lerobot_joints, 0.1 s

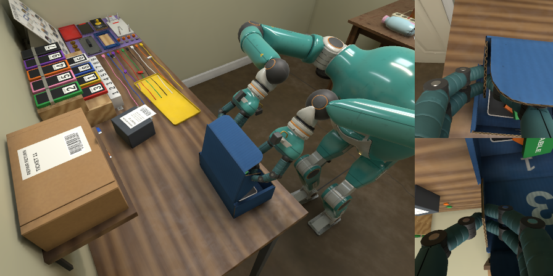R joints 128 61 -73 106 58 -84 -12, 660 -104 167, 76 -2 -65, 4 100 2, 0, tips 0 -7 145, 12 7 146, -12 8 146. L joints 152 58 -103 100 -103 68 -8, 658 92 172, 69 3 -72, 6 -100 1, 0, tips 0 9 145, 12 -6 146, -12 -5 146. Torso joints 316. Base. Camera 936 368 739, -29 -60 -75, -89 46 -2
{"right_j1.pos": 128.2, "right_j2.pos": 60.7, "right_j3.pos": -72.6, "right_j4.pos": 105.8, "right_j5.pos": 57.9, "right_j6.pos": -83.8, "right_j7.pos": -11.8, "right_grip.pos": 0, "right_thumb_x.pos": 0.0, "right_thumb_y.pos": -6.9, "right_thumb_z.pos": 144.5, "right_index_x.pos": 11.5, "right_index_y.pos": 7.0, "right_index_z.pos": 146.3, "right_middle_x.pos": -11.5, "right_middle_y.pos": 7.7, "right_middle_z.pos": 146.4, "left_j1.pos": 152.5, "left_j2.pos": 58.1, "left_j3.pos": -103.2, "left_j4.pos": 99.8, "left_j5.pos": -103.3, "left_j6.pos": 68.2, "left_j7.pos": -8.3, "left_grip.pos": 0, "left_thumb_x.pos": 0.0, "left_thumb_y.pos": 8.6, "left_thumb_z.pos": 145.2, "left_index_x.pos": 11.5, "left_index_y.pos": -5.9, "left_index_z.pos": 145.9, "left_middle_x.pos": -11.5, "left_middle_y.pos": -5.3, "left_middle_z.pos": 145.7, "t1.pos": 315.6, "forward.pos": 0.0, "left.pos": 0.0, "turn_left.pos": 0.0}

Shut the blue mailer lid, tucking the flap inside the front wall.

{"right_j1.pos": 125.2, "right_j2.pos": 62.3, "right_j3.pos": -74.7, "right_j4.pos": 115.8, "right_j5.pos": 46.0, "right_j6.pos": -84.8, "right_j7.pos": -2.0, "right_grip.pos": 0, "right_thumb_x.pos": 0.0, "right_thumb_y.pos": 11.8, "right_thumb_z.pos": 134.4, "right_index_x.pos": 11.5, "right_index_y.pos": -8.1, "right_index_z.pos": 138.9, "right_middle_x.pos": -11.5, "right_middle_y.pos": -8.0, "right_middle_z.pos": 138.7, "left_j1.pos": 151.9, "left_j2.pos": 59.6, "left_j3.pos": -105.2, "left_j4.pos": 110.2, "left_j5.pos": -116.3, "left_j6.pos": 68.9, "left_j7.pos": 5.6, "left_grip.pos": 0, "left_thumb_x.pos": 0.0, "left_thumb_y.pos": -10.8, "left_thumb_z.pos": 134.0, "left_index_x.pos": 11.5, "left_index_y.pos": 7.4, "left_index_z.pos": 139.6, "left_middle_x.pos": -11.5, "left_middle_y.pos": 12.6, "left_middle_z.pos": 136.5, "t1.pos": 315.5, "forward.pos": -0.1, "left.pos": 0.0, "turn_left.pos": 0.0}
